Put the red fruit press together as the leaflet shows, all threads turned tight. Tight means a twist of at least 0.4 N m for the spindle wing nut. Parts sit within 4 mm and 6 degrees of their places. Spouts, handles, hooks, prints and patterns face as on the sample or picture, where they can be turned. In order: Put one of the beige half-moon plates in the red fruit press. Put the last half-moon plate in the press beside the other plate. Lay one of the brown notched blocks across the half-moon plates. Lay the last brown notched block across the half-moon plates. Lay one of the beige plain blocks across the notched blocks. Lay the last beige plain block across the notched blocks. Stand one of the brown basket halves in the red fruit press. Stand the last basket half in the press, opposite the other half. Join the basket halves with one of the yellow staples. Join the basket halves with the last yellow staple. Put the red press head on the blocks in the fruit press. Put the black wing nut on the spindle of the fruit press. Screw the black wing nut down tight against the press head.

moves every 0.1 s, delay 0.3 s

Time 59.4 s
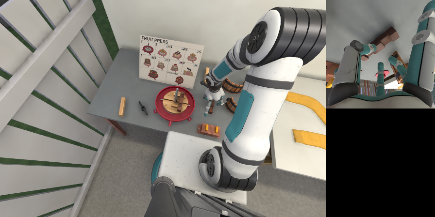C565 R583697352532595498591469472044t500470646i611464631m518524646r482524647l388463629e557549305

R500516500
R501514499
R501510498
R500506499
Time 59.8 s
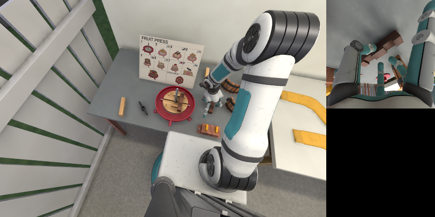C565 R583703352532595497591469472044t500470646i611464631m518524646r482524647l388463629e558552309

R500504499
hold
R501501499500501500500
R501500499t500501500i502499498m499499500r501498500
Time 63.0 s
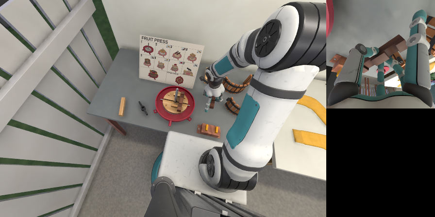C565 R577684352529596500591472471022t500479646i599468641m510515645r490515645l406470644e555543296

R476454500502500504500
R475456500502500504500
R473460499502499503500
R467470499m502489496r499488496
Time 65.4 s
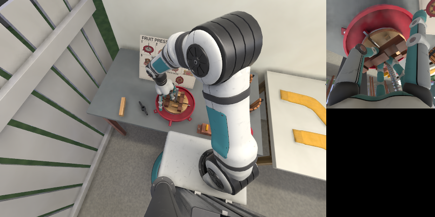C565 R509682353529596497592471475022t500479646i599468641m511515645r489514645l406470644e524547296

hold
hold
R502501499
R503502499
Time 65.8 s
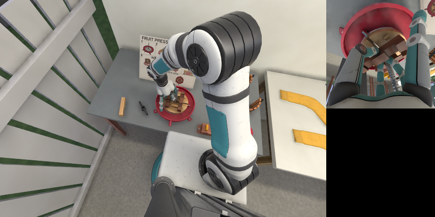C565 R509683353529596497592471475023t500479646i599468641m511515645r488514646l406470644e524547297

R504504498
R503506498r499489496
R502507499
R501507499
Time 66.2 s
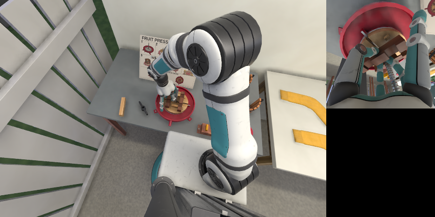C565 R510684353529596497592471475023t500479646i599468641m512515645r487514646l406470644e525547297

R500506499
R500505499
Rm500489496r500488495
hold
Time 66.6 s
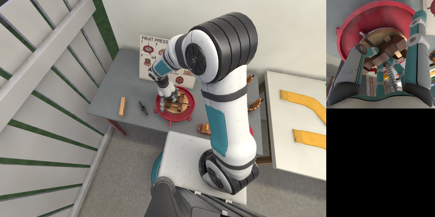C565 R511686352529596497592471475024t500480646i599468641m513515645r487515647l406470644e524548298

Rr501487494
hold
hold
R501499498
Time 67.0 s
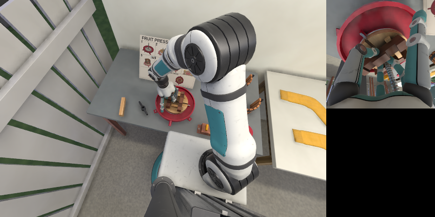C565 R510687353529596497592472475024t500481645i599468641m513517646r487516647l406470644e524549299

R501496498m499488495r502486494
R500493499
R500492499
R501495499
Rt500515492m498489495r503487494
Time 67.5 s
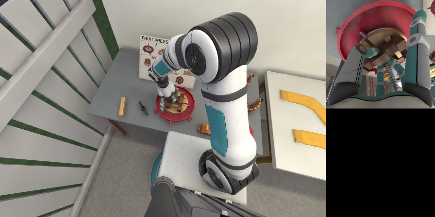C565 R510686352529596497592471475024t500481645i599468641m513516646r487516647l406470644e524548298

hold
R500500499
hold
hold
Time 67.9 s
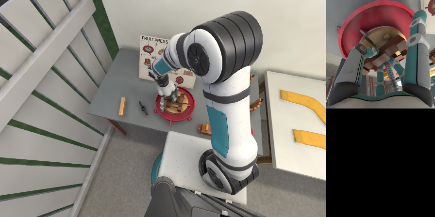C565 R510684352529596497592471475024t500481645i599468641m513516646r487516647l406470644e525547297

R501502499503500500500
R501503498505500500500
R501504497505500500500m498489496r504488494
R501506498504500500500
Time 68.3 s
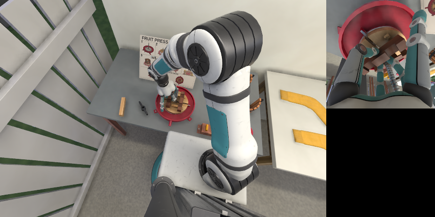C565 R510684352529596497592471475024t500480645i599468641m513516646r487516647l406470644e525547297

R501507499
R500507499501500499500
R500506499t500515492m496490495r504488494
R500505499
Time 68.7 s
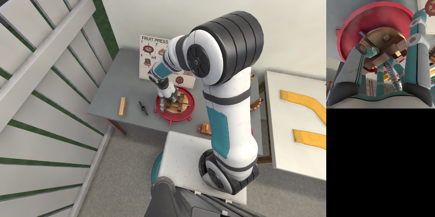C565 R510686352529596504592473473024t500480645i599468641m513516646r487516647l406470644e524547296

R501505499t500513493m496488494r504486493
hold
hold
R501502498
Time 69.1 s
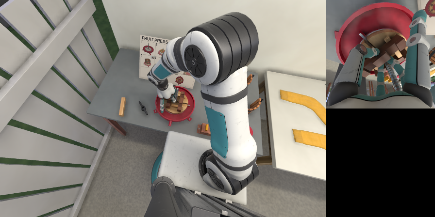C565 R510687353530595505592473472024t500482645i599468641m512517647r488517647l406470644e523548297

R501499498
R501497499
R501494499
R501493499
